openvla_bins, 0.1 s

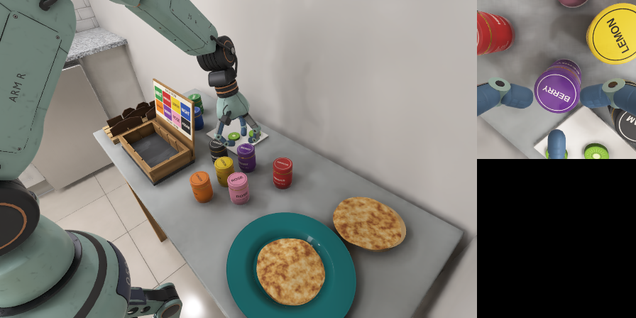R 14 -53 756, 27 81 53, -75 -17 64, 48, tips 0 -32 133, 28 16 133, -27 16 133. Base. Camera 565, -10 -75 -66

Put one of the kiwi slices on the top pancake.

125 118 144 132 124 131 85 128 128 128 128 128 128 128 128 128 128 128 128
